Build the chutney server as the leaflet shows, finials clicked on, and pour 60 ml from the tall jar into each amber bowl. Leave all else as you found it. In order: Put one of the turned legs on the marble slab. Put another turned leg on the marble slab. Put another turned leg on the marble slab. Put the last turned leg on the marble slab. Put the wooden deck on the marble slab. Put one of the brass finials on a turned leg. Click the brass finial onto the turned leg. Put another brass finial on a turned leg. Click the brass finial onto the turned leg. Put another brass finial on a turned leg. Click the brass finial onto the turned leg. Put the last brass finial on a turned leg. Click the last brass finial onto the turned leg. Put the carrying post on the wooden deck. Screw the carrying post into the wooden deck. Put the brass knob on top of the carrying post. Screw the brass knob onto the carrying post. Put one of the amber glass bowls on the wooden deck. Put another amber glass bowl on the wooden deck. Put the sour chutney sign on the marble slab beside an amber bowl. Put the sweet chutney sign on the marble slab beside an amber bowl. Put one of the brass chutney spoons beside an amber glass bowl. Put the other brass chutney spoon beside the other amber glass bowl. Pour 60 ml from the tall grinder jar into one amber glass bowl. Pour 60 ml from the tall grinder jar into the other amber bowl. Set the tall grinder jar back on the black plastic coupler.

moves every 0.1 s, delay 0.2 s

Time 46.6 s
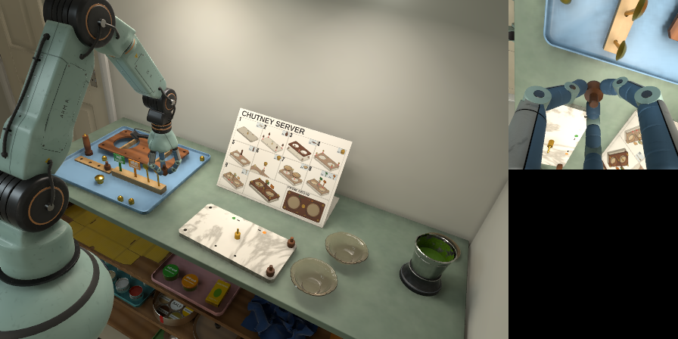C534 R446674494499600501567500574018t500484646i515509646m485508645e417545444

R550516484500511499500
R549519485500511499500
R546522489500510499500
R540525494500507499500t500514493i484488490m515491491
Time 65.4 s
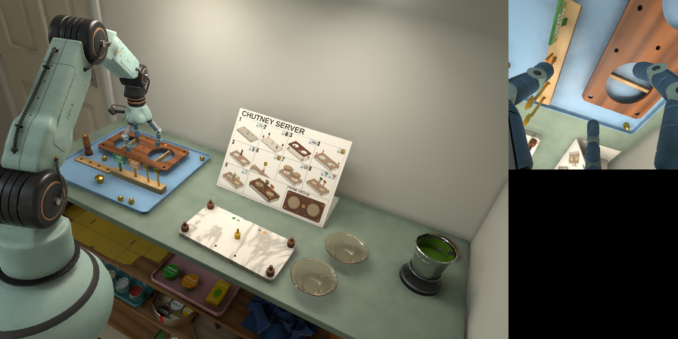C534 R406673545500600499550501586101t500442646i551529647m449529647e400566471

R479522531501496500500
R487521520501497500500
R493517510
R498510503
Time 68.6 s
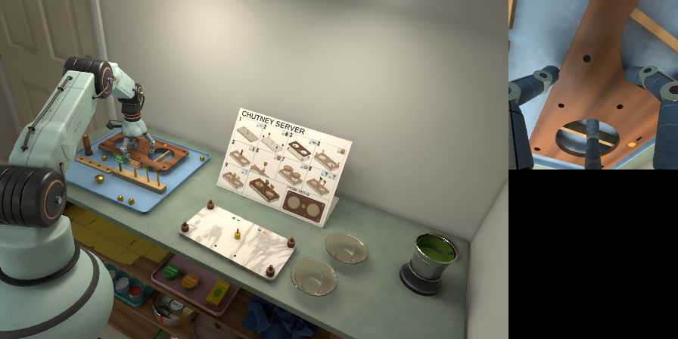C534 R397696560500600500544500590082t500449646i542524646m459523646e395592484

R503474496
R511469489
R521466481501501500500
R529469473
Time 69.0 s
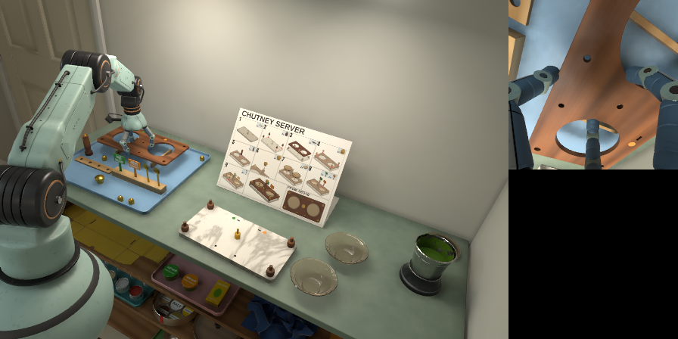C534 R400684557500600500544500590082t500449646i542524646m459523646e396583481

R533475467500501500500
R535481465499501500500
R538485464
R538489464499501500500
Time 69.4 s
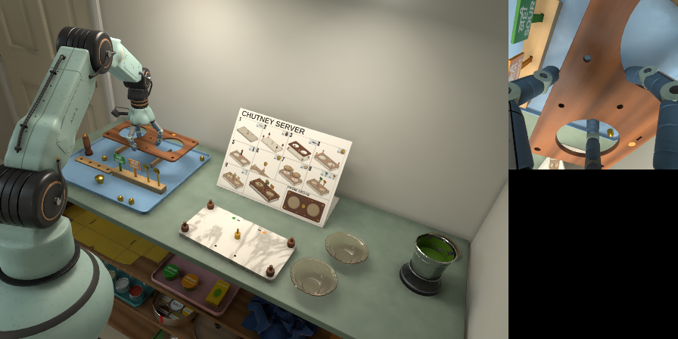C534 R415674542500600501546500589082t500449646i542524646m459523646e403567471

R538491463
R539493462500501500500
R538495463
R539496463500501500500
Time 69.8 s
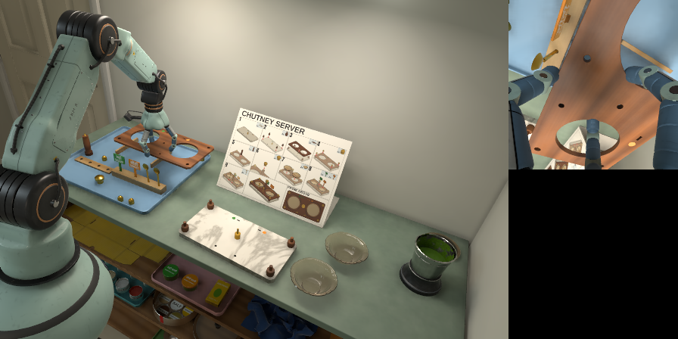C534 R429671528499600501547500588082t500449646i542524646m459523646e411557461

R539497463
R539499462499501499500
R539500463499501499500
R539500463
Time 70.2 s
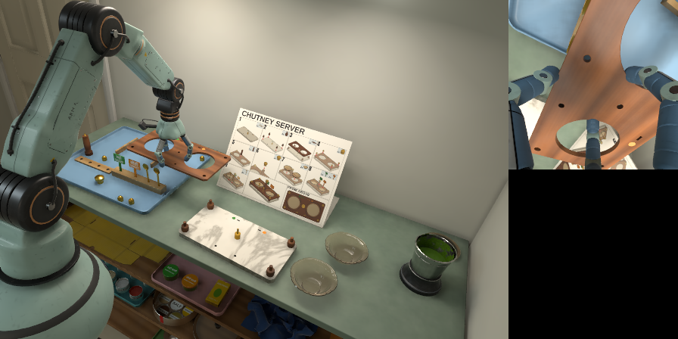C534 R447671509499600500548500588082t500449646i542524646m459523646e418551452

R539502462500501500500
R538503463
R538503463500501499500i464481488m536481488
R539504463
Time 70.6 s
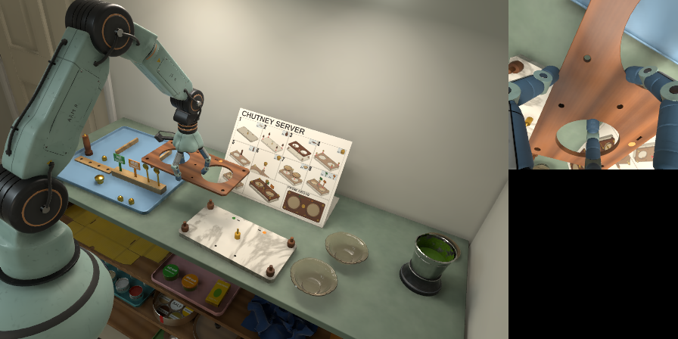C534 R462671494499600501549500587082t500449646i542524646m459523646e425548444

R538506463500501499500
R538508463
R538508463499501500500
R538509464499502500500
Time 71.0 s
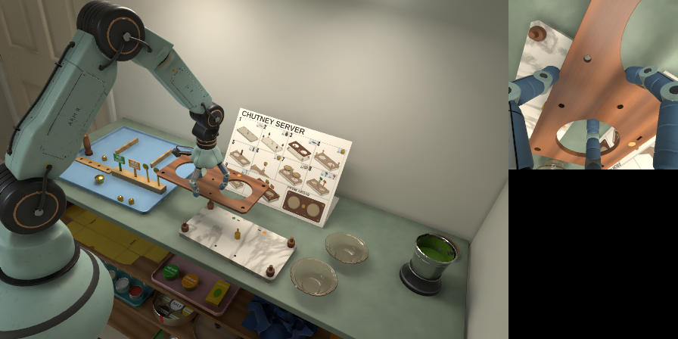C534 R480675476499600501550500587082t500450646i542524646m459524646e433549438

R538511464
R536514465
R534517467
R527517475
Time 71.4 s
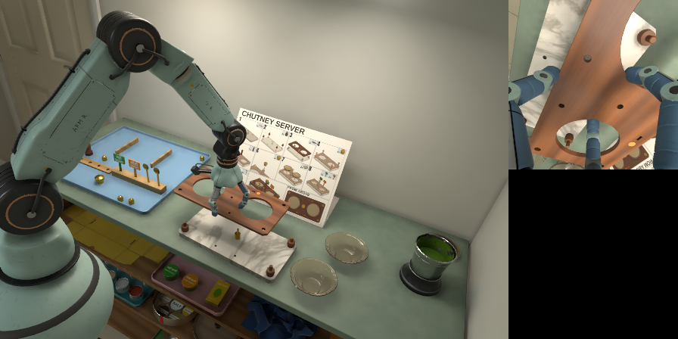C534 R496680460499600500551500586082t500450646i542524646m459524646e443552433

R516516485500501499500
R507511493
hold
hold
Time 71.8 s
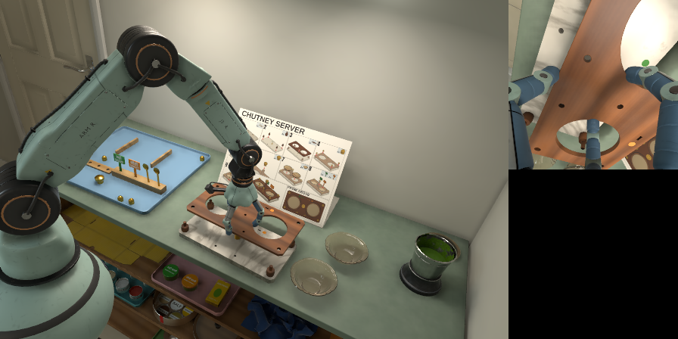C534 R502686454499600500552500585082t500450646i542524646m459524646e451557431

hold
R497500495
R493501489501500499500
R491501484
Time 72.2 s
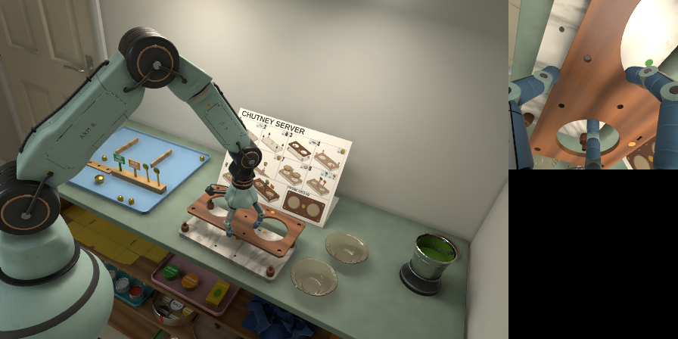C534 R501687452500600500552500585082t500450646i542524646m459524646e451557431

R490500483
R491501485m536482488
R493501489
R496500494
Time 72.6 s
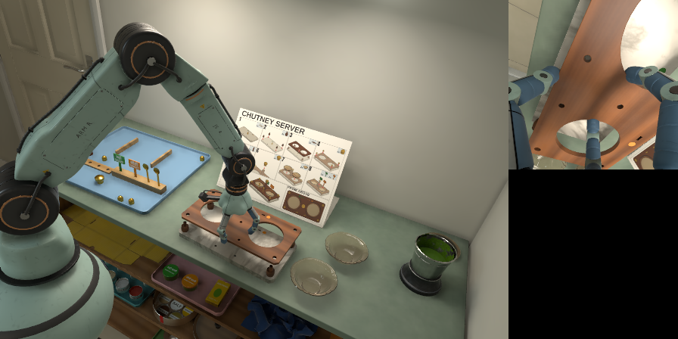C534 R497687446500600501552499585082t500450646i542524646m459524646e449554428

hold
R500499500
hold
hold
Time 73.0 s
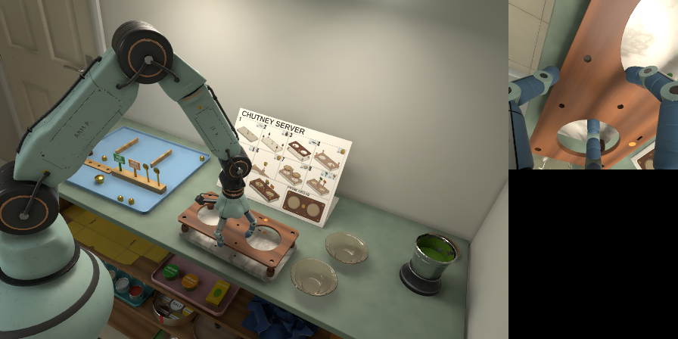C534 R496687445500600501552499585082t500450646i542524646m459524646e449554427

R500502500
R500504500
R500505500
R500505500
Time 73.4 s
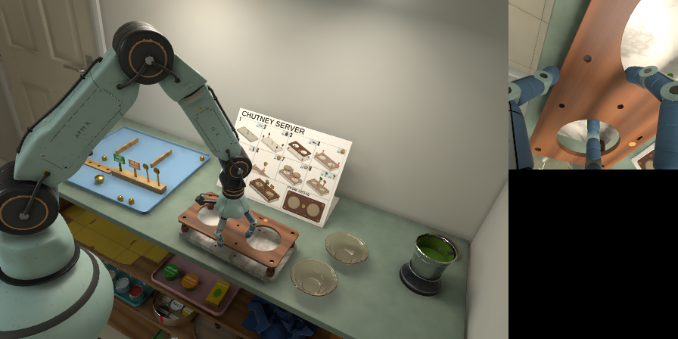C534 R496688445500600501552499585082t500450646i542524646m459524646e449554427

R500505500
R500505500
R500505500
R500505500
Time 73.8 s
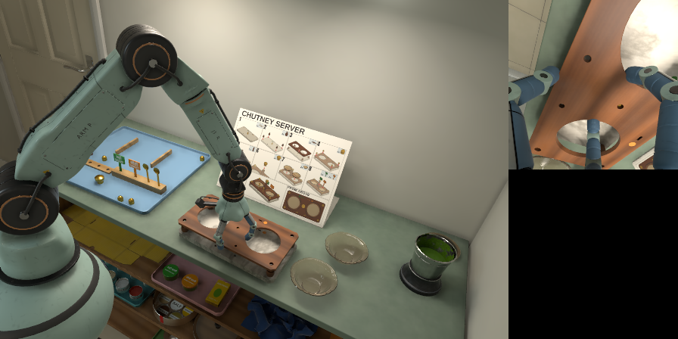C534 R496691445500600501552499585082t500450646i542524646m459524646e451556428

R500505500
R500505500
R500505500
R501504500
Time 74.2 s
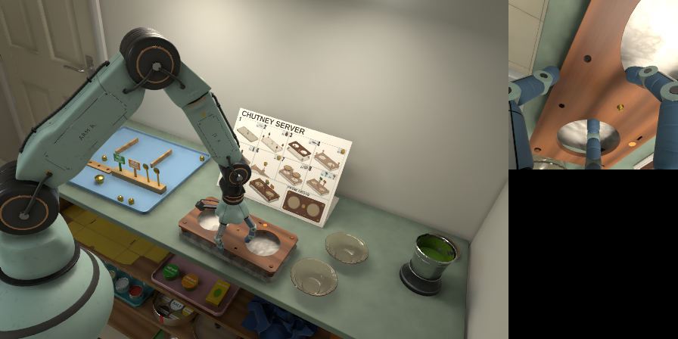C534 R496693445500600501552499585082t500450646i542524646m459524646e452557429

hold
R500501500i463482488
hold
hold
